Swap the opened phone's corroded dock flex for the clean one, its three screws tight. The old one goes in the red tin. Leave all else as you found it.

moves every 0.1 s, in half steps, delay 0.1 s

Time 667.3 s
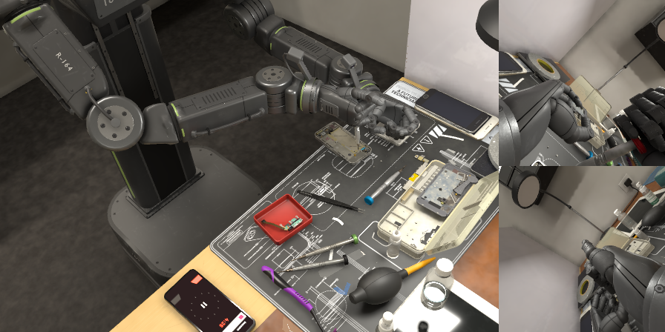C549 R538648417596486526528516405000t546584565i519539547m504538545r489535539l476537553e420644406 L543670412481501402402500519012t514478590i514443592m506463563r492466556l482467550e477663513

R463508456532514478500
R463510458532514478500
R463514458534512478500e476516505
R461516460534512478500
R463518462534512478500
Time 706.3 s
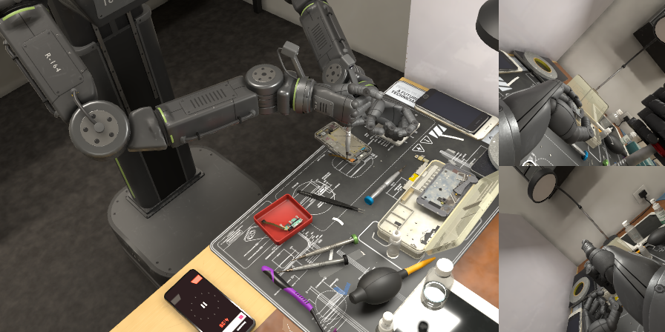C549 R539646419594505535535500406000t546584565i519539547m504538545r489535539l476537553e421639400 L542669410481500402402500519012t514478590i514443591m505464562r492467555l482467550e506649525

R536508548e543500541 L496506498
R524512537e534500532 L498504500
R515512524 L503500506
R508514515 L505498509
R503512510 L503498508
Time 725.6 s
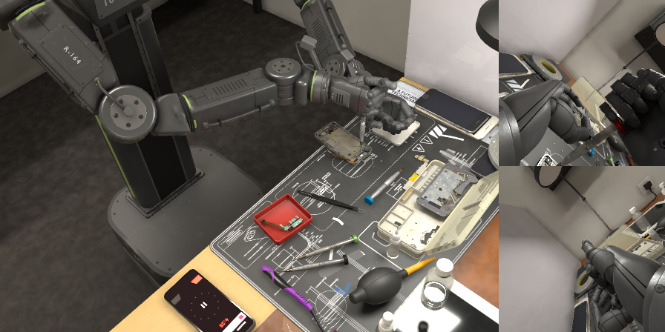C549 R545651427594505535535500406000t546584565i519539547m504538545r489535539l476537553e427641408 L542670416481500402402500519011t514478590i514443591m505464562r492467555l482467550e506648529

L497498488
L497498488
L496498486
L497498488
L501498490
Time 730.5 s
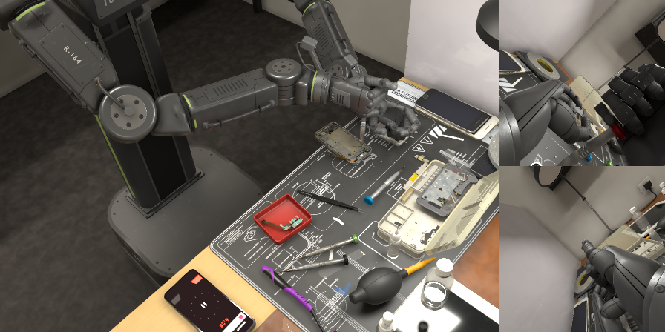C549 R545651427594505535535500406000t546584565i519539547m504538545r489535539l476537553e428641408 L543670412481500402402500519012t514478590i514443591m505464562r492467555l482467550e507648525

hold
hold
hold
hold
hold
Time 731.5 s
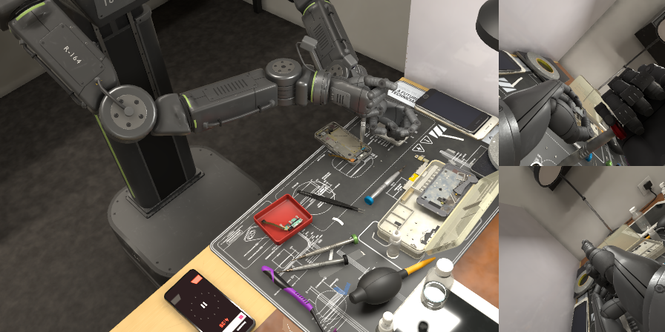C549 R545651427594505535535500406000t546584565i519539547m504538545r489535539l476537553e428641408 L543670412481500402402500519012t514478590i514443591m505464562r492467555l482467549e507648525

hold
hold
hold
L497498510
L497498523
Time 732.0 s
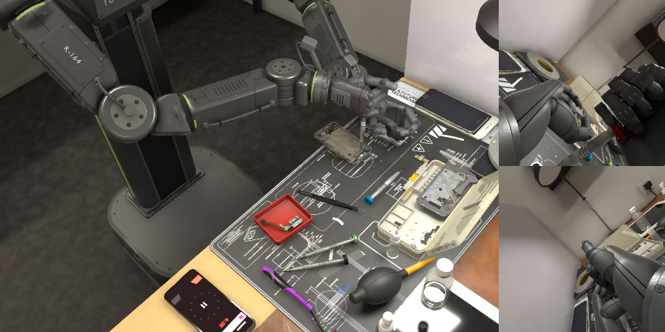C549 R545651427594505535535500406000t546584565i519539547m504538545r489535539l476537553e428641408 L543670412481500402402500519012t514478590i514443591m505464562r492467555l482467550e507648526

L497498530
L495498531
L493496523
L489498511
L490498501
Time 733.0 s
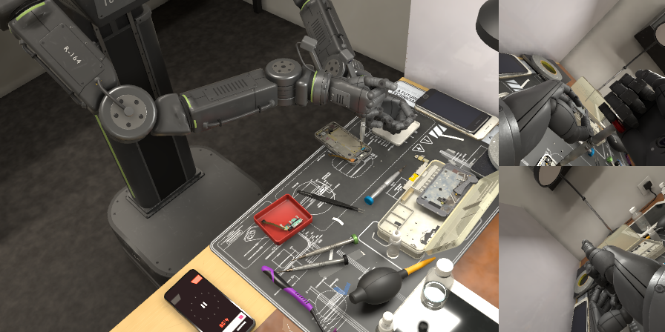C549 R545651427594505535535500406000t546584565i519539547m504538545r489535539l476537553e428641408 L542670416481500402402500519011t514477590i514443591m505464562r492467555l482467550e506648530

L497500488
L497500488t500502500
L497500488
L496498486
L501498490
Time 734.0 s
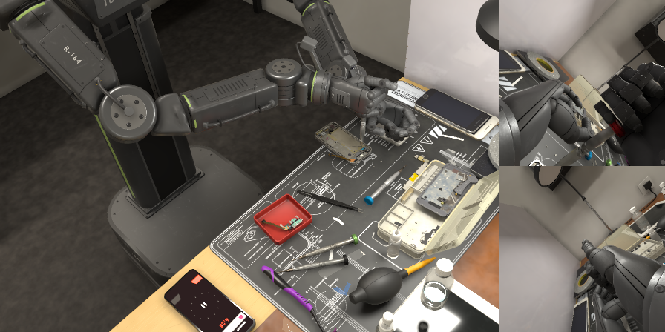C549 R545651427594505535535500406000t546584565i519539547m504538545r489535539l476537553e428641408 L543670412481500402402500519013t514479591i514443591m505464562r492467555l482467550e506648525

hold
hold
hold
hold
hold
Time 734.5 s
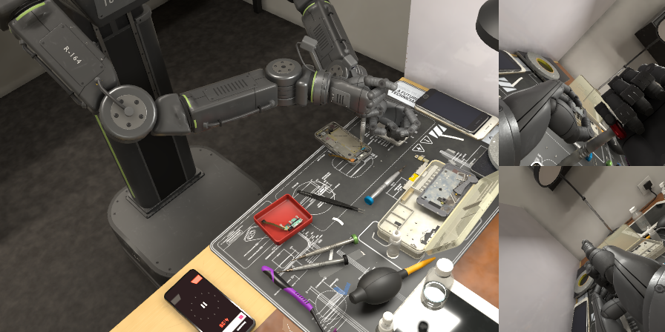C549 R545651427594505535535500406000t546584565i519539547m504538545r489535539l476537553e428641408 L543670412481500402402500519012t514478591i514443591m505464562r492467555l482467550e506648525

hold
hold
hold
hold
hold
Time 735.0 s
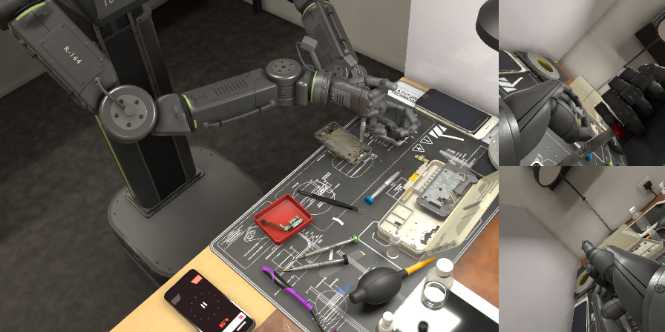C549 R545651427594505535535500406000t546584565i519539547m504538545r489535539l476537553e428641408 L543670412481500402402500519012t514478591i514443591m505464562r492467555l482467550e506648525

hold
hold
hold
hold
hold
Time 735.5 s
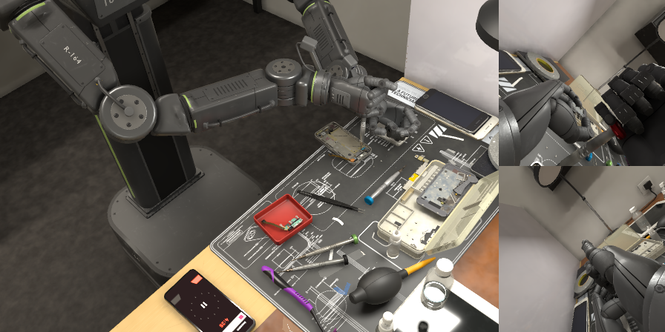C549 R545651427594505535535500406000t546584565i519539547m504538545r489535539l476537553e428641409 L543670412481500402402500519012t514478591i514443591m505464562r492467555l482467550e506648525

hold
hold
L497498510
L499496522
L497496530
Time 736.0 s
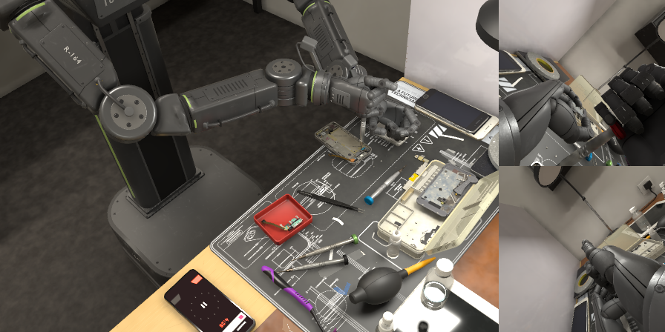C549 R545651427594505535535500406000t546584565i519539547m504538545r489535539l476537553e428641409 L543670412481500402402500519012t514478591i514443591m505464562r492467555l482467550e506648526

L495496531e507488527
L493496523
L489498511
L490498501
L491498493
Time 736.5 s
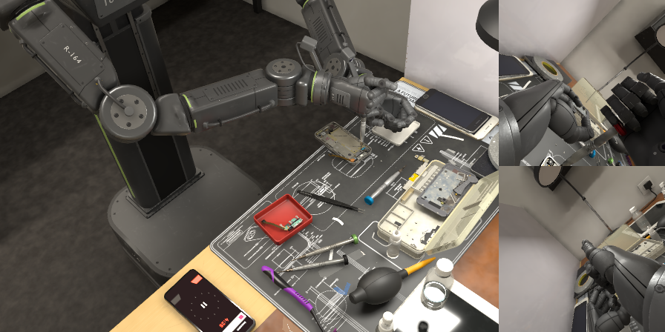C549 R545651427594505535535500406000t546584565i519539547m504538545r489535539l476537553e428641409 L543670417481500402402500519012t514478591i514443591m505464562r492467555l482467550e507647531

L495498489
L494500487
L494500487
L494500487
L496498486
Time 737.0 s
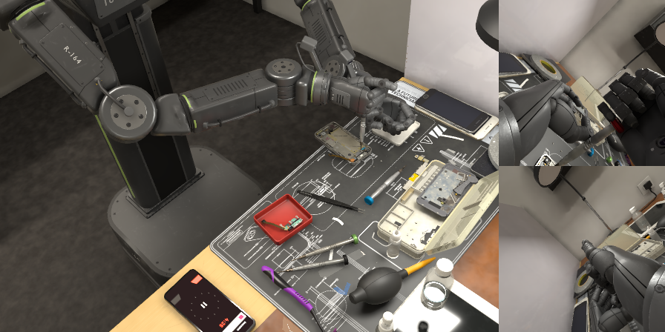C549 R545651427594505534535500406000t546584565i519539547m504538545r489535539l476537553e427641408 L542670415481500402402500519011t514477591i514443591m505464562r492467555l482467550e506647529

L497498488
L497498488
L497498488
L501498490
L506498495
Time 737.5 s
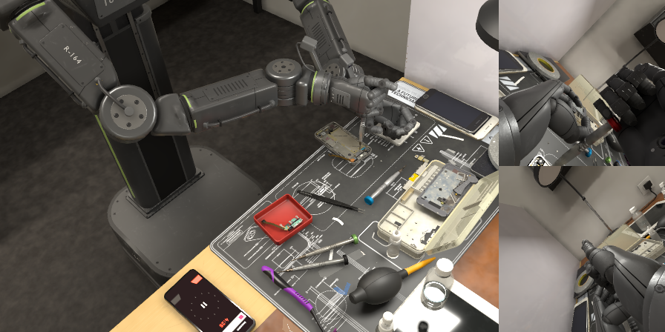C549 R545651427594505535535500406000t546584565i519539547m504538545r489535539l476537553e428641409 L542670412481500402402500519011t514478591i514443591m505464562r492467555l482467550e506648527

L507498509
L506498521
L501496528
L497496530
L493496523
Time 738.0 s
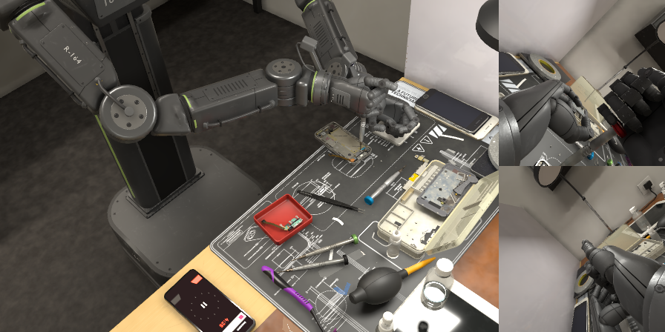C549 R545651427594505535535500406000t546584565i519539547m504538545r489535539l476537553e428641409 L543670414481500402402500519012t514478591i514443591m505464562r492467555l482467549e507647528

L491498511
L490498501
R498500498 L493498493
L495498489
L496498486
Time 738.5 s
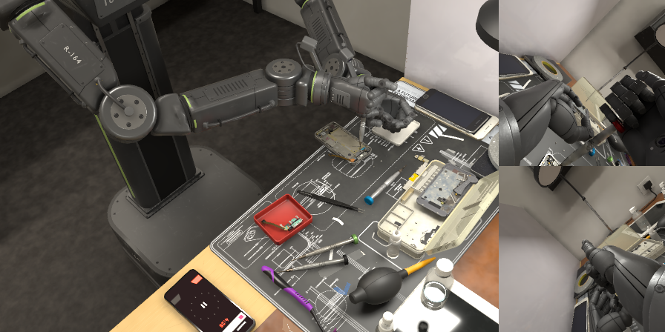C549 R545651427594505535535500406000t546584565i519539547m504538545r489535539l476537553e428641409 L542670417481500402402500519012t514478591i514443591m505464562r492467555l482467549e506647531

L494498487
L495498489
L497498488
L497500488
L496500486
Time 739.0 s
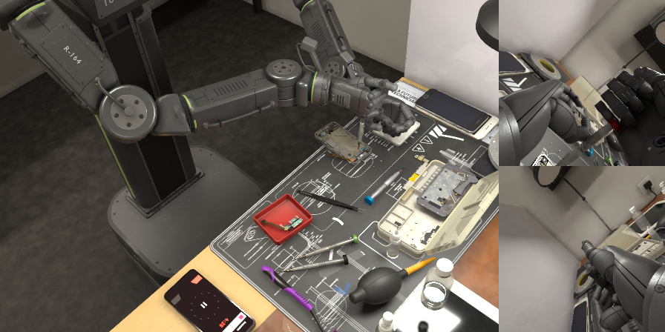C549 R545651427594505535535500406000t546584565i519539547m504538545r489535539l476537553e428641409 L542670414481500402402500519012t514478591i514443591m505464562r492467555l482467550e506648528

R496498500 L497498488
L501498490
L506498495
L508498497
L506498499
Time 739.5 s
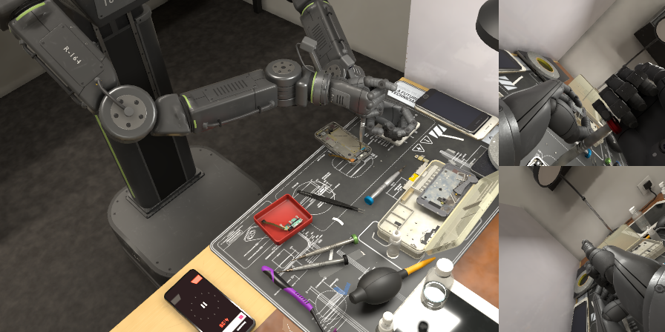C549 R545651427594505535535500406000t546584565i519539547m504538545r489535539l476537553e427641409 L542670412481500402402500519012t514478591i514443591m505464562r492467555l482467550e506648526

hold
hold
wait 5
R498494500
R498492500
hold
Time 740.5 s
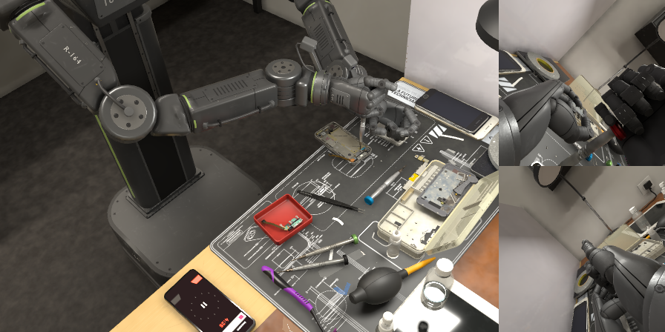C549 R545651427594505535535500406000t546584565i519539547m504538545r489535539l476537553e427641409 L543670412481500402402500519012t514478591i514443591m505464562r492467555l482467550e507648525

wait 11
R498500500
hold
hold
hold
hold
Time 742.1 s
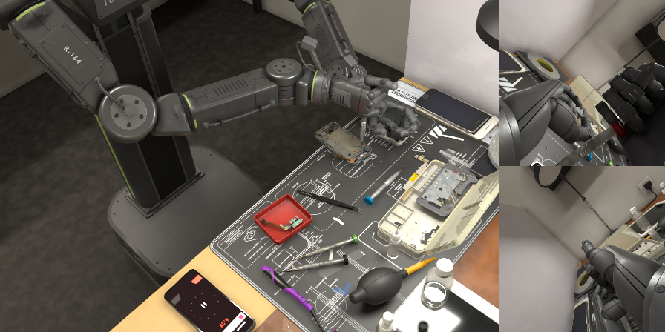C549 R545651427594505535535500406000t546584565i519539547m504538545r489535539l476537553e428641409 L543670412481500402402500519012t514478591i514443591m505464562r492467555l482467550e507648525

hold
R496496500
hold
hold
R496498498
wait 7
R498498502
hold
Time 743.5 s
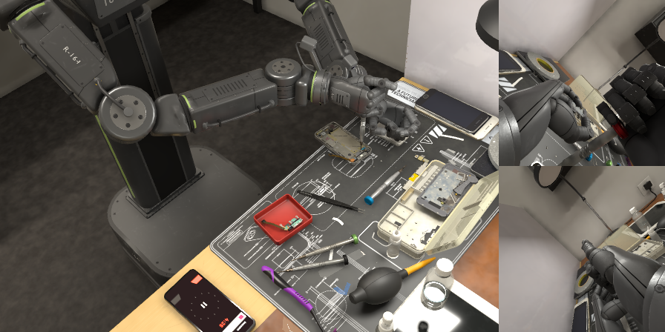C549 R545651427594505535535500406000t546584565i519539547m504538545r489535539l476537553e427641408 L543670412481500402402500519012t514478591i514443591m505464562r492467555l482467550e507648525

hold
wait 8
R498502500
hold
R498502500
hold
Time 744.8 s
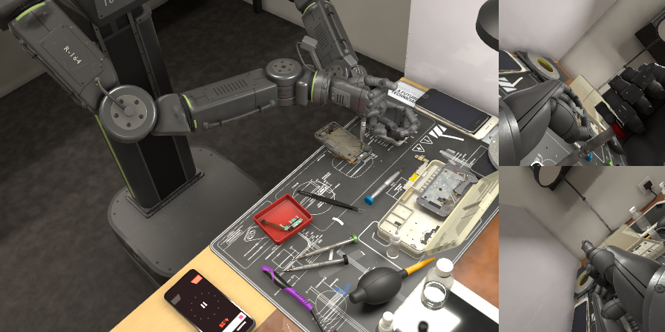C549 R545651427594505535535500406000t546584565i519539547m504538545r489535539l476537553e428641409 L543670412481500402402500519012t514478591i514443591m505464562r492467555l482467550e507648525

hold
hold
hold
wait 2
R496496498
R496494498
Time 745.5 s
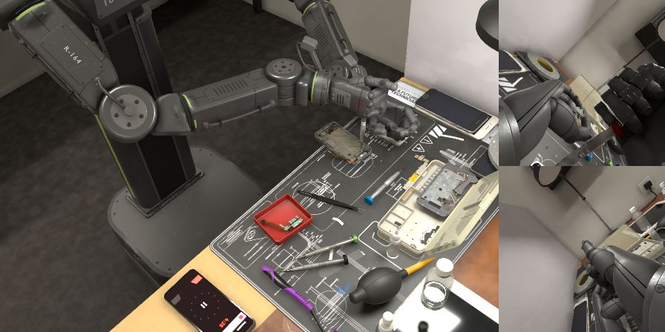C549 R545651427594505535535500406000t546584565i519539547m504538545r489535539l476537553e428641409 L543670412481500402402500519012t514478591i514443591m505464562r492467555l482467550e507648525

hold
hold
hold
R498500502
hold
hold
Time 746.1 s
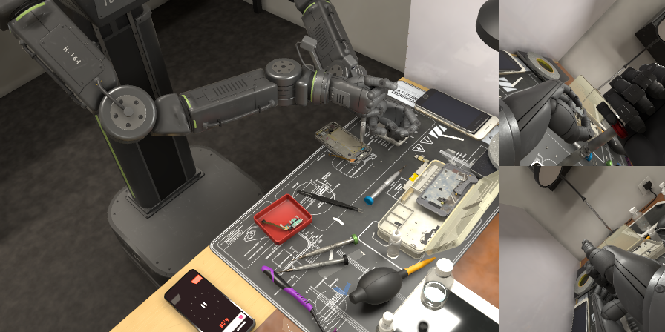C549 R545651427594505535535500406000t546584565i519539547m504538545r489535539l476537553e427641408 L543670412481500402402500519012t514478591i514443591m505464562r492467555l482467550e507648525

hold
hold
hold
hold
hold
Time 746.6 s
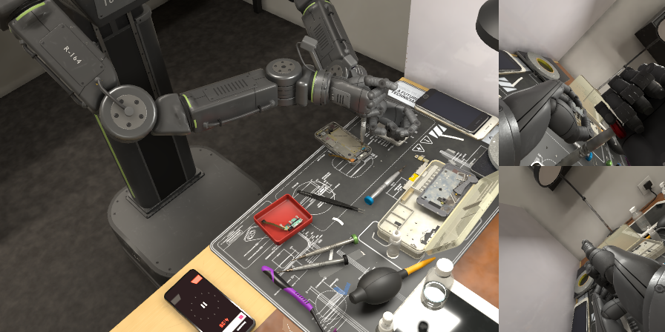C549 R545651427594505535535500406000t546584565i519539547m504538545r489535539l476537553e428641409 L543670412481500402402500519012t514478591i514443591m505464562r492467555l482467550e507648525

hold
hold
R496496498
R496494498
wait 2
R498500500e506494497
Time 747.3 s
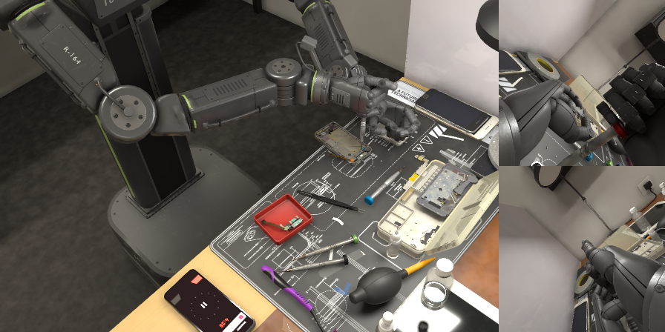C549 R545650427594505535535500406000t546584565i519539547m504538545r489535539l476537553e427641408 L543670412481500402402500519012t514478591i514443591m505464562r492467555l482467550e507648525

hold
hold
R498500500
hold
hold
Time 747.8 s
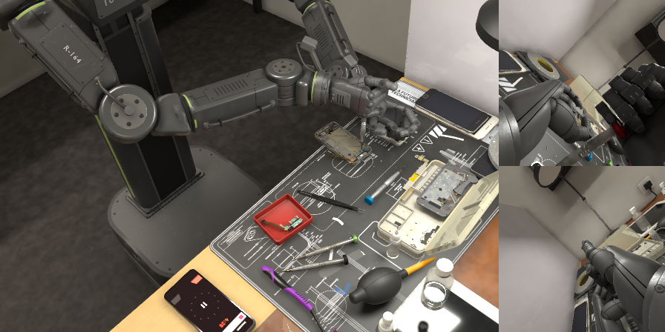C549 R545651427594505535535500406000t546584565i519539547m504538545r489535539l476537553e428640408 L543670412481500402402500519012t514478591i514443591m505464562r492467555l482467550e507648525

R496498500
hold
hold
hold
R498496500
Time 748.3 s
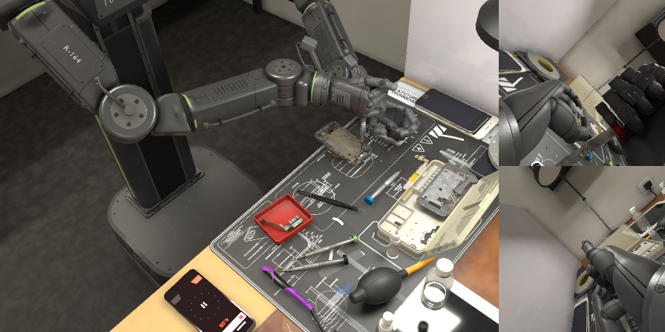C549 R545651427594505535535500406000t546584565i519539547m504538545r489535539l476537553e428640408 L543670412481500402402500519012t514478591i514443591m505464562r492467555l482467550e507648525

hold
hold
R496496500
R496498500
R496500500
hold
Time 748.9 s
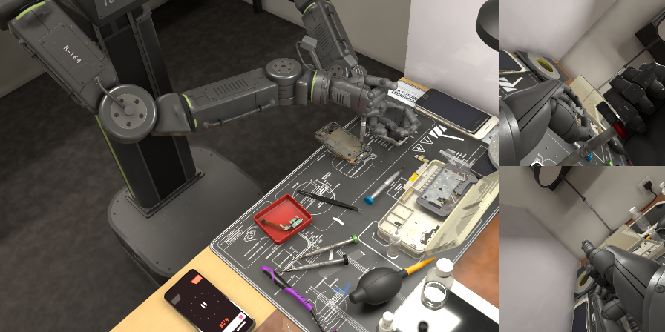C549 R545651427594505535535500406000t546584565i519539547m504538545r489535539l476537553e428640408 L543670412481500402402500519012t514478591i514443591m505464562r492467555l482467550e507648525

hold
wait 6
R498500500
hold
hold
hold
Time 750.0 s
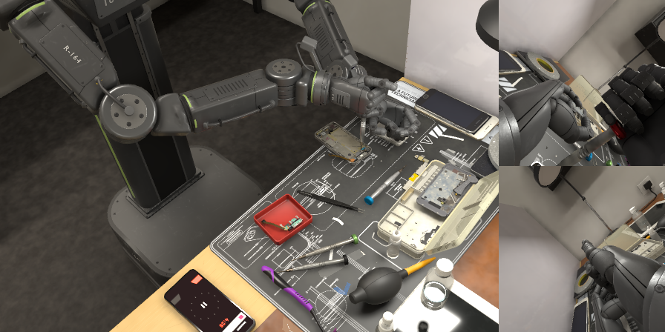C549 R545651427594505535535500406000t546584565i519539547m504538545r489535539l476537553e428640408 L543670412481500402402500519012t514478591i514443591m505464562r492467555l482467550e507648525

hold
hold
hold
hold
hold
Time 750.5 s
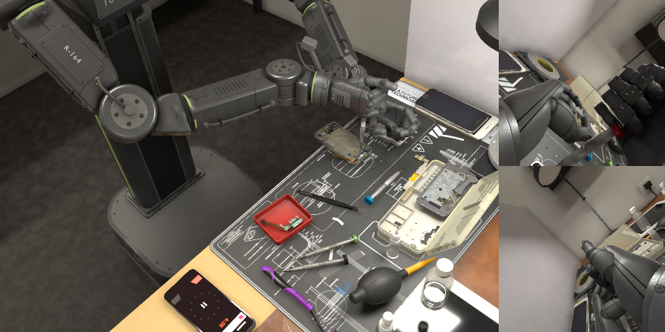C549 R545651427594505535535500406000t546584565i519539547m504538545r489535539l476537553e428640408 L543670412481500402402500519012t514478591i514443591m505464562r492467555l482467550e507648525

hold
hold
hold
hold
hold
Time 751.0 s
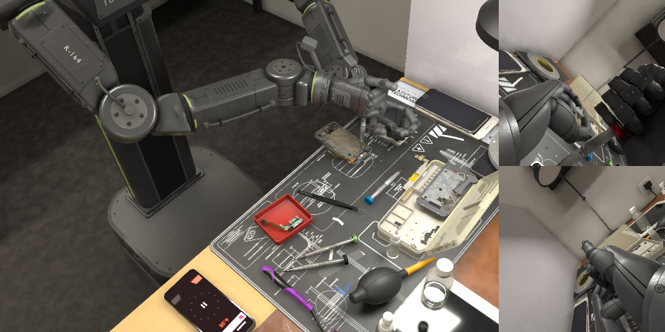C549 R545651427594505535535500406000t546584565i519539547m504538545r489535539l476537553e428640408 L543670412481500402402500519012t514478591i514443591m505464562r492467555l482467550e507648525

hold
hold
hold
R496496500
R496494500
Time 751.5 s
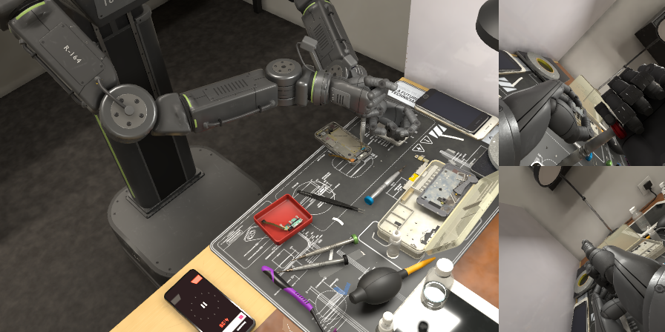C549 R545651427594505535535500406000t546584565i519539547m504538545r489535539l476537553e428640408 L543670412481500402402500519012t514478591i514443591m505464562r492467555l482467550e507648525

hold
hold
R498498500
R498500500
hold
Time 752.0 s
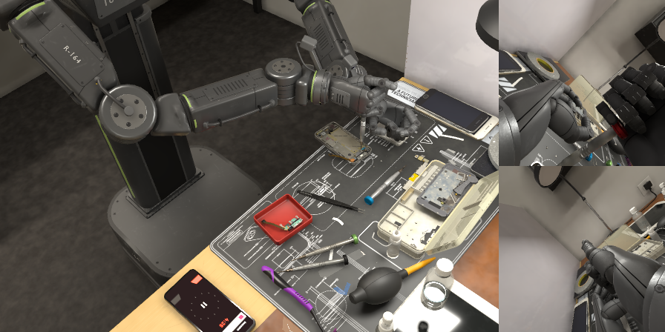C549 R545651427594505535535500406000t546584565i519539547m504538545r489535539l476537553e428640408 L543670412481500402402500519012t514478591i514443591m505464562r492467555l482467550e507648525

hold
hold
hold
hold
hold
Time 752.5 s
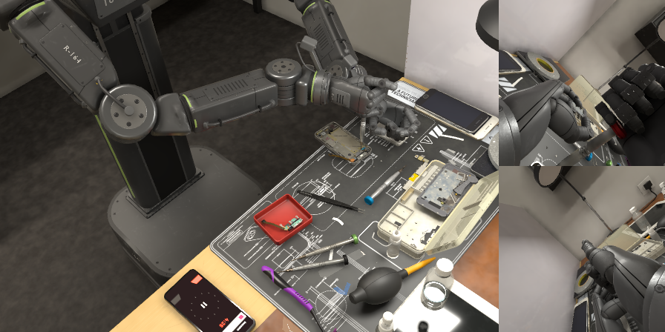C549 R545651427594505535535500406000t546584565i519539547m504538545r489535539l476537553e428640408 L543670412481500402402500519012t514478591i514443591m505464562r492467555l482467550e507648525

hold
hold
hold
hold
hold
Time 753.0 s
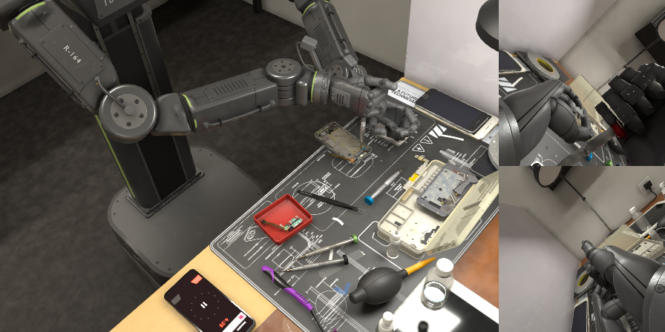C549 R545651427594505535535500406000t546584565i519539547m504538545r489535539l476537553e428640408 L543670412481500402402500519012t514478591i514443591m505464562r492467555l482467550e507648525

hold
hold
hold
hold
hold
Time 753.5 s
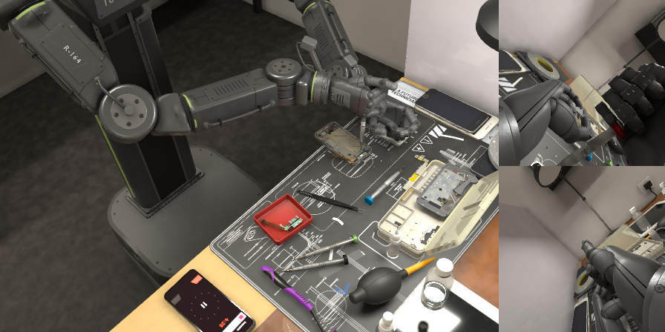C549 R545651427594505535535500406000t546584565i519539547m504538545r489535539l476537553e428640408 L543670412481500402402500519012t514478591i514443591m505464562r492467555l482467550e507648525

hold
hold
hold
hold
hold
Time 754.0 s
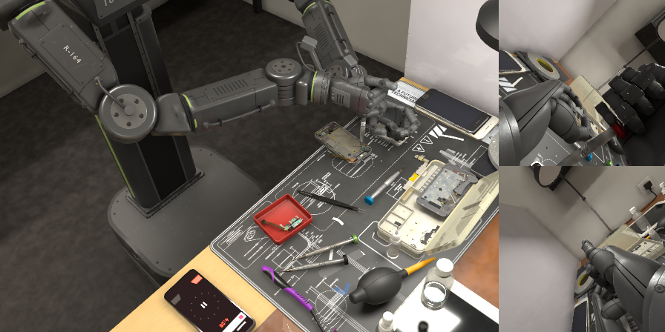C549 R545651427594505535535500406000t546584565i519539547m504538545r489535539l476537553e428640408 L543670412481500402402500519012t514478591i514443591m505464562r492467555l482467550e507648525

hold
hold
hold
hold
hold
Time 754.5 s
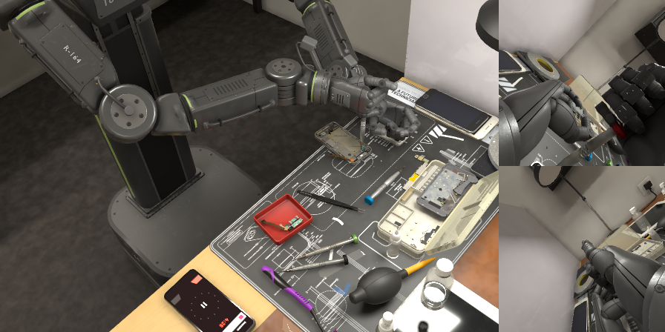C549 R545651427594505535535500406000t546584565i519539547m504538545r489535539l476537553e428640408 L543670412481500402402500519012t514478591i514443591m505464562r492467555l482467550e507648525

hold
hold
hold
hold
hold
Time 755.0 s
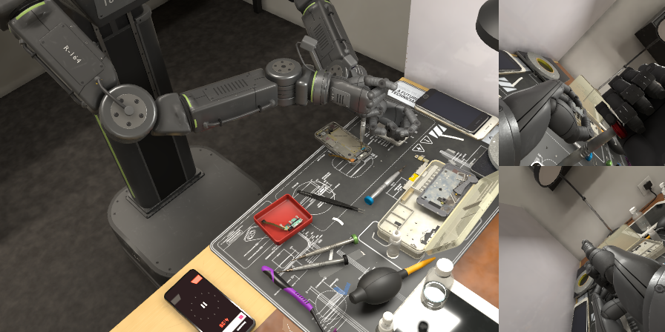C549 R545651427594505535535500406000t546584565i519539547m504538545r489535539l476537553e428640408 L543670412481500402402500519012t514478591i514443591m505464562r492467555l482467550e507648525

hold
hold
hold
hold
hold
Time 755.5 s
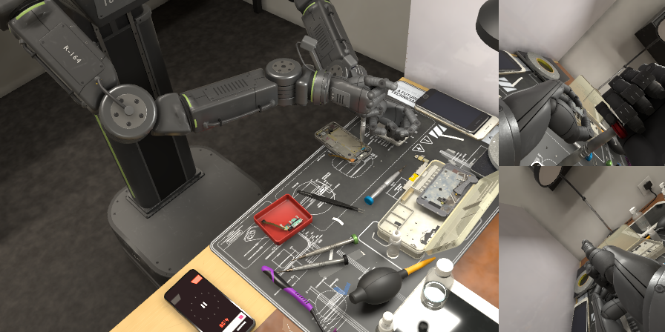C549 R545651427594505535535500406000t546584565i519539547m504538545r489535539l476537553e428640408 L543670412481500402402500519012t514478591i514443591m505464562r492467555l482467550e507648525

hold
hold
hold
hold
hold
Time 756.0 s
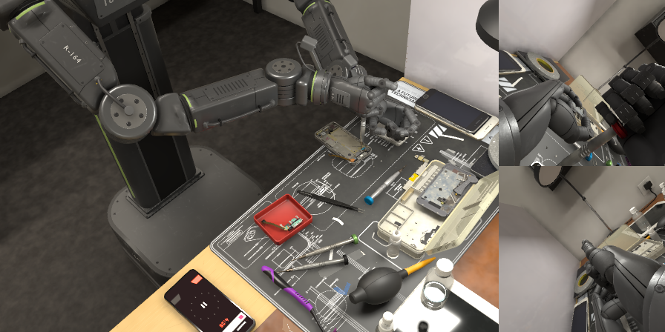C549 R545651427594505535535500406000t546584565i519539547m504538545r489535539l476537553e428640408 L543670412481500402402500519012t514478591i514443591m505464562r492467555l482467550e507648525

hold
hold
hold
hold
hold
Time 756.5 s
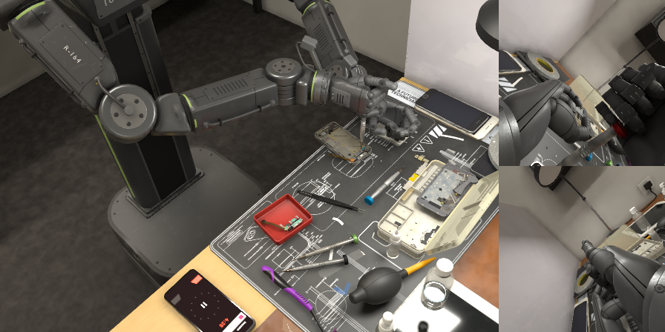C549 R545651427594505535535500406000t546584565i519539547m504538545r489535539l476537553e428640408 L543670412481500402402500519012t514478591i514443591m505464562r492467555l482467549e507648525

hold
hold
hold
hold
hold
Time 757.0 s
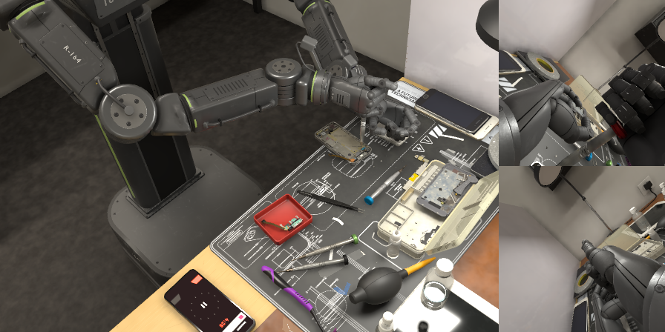C549 R545651427594505535535500406000t546584565i519539547m504538545r489535539l476537553e428640408 L543670412481500402402500519012t514478591i514443591m505464562r492467555l482467550e507648525

L497496510
L496496521
L497496530
L495496531
L493496523
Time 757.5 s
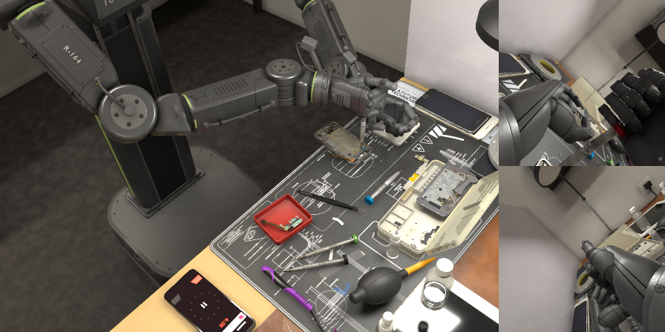C549 R545651427594505535535500406000t546584565i519539547m504538545r489535539l476537553e428640408 L543670415481500402402500519012t514478591i514443591m505464562r492467555l482467550e507647528

L489498511
L490498501
L493498493
L495498489
L494500487
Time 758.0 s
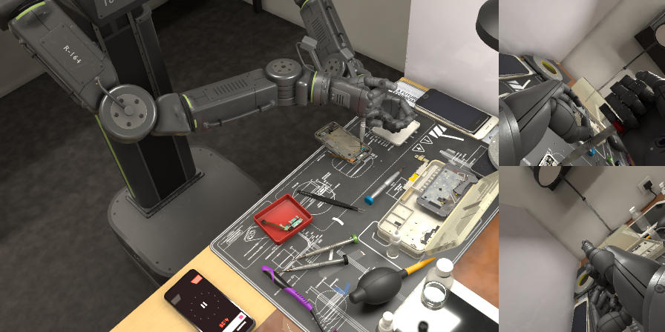C549 R545651427594505535535500406000t546584565i519539547m504538545r489535539l476537553e428640408 L542669416481500402402500519011t514478591i514443591m505464562r492467555l482467550e506647530

L494500487
L494500487
L497498488
L497498488
L497498488
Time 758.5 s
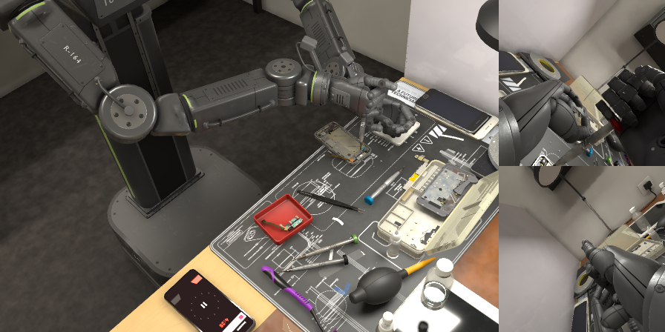C549 R545651427594505534535500406000t546584565i519539547m504538545r489535539l476537553e428640408 L542670414480500402402500520011t514477591i514443591m505464562r492467555l482467550e506648528

L496500486t500502499
L501498490
L505498493
L508498497t500501500
L506498499t500499501
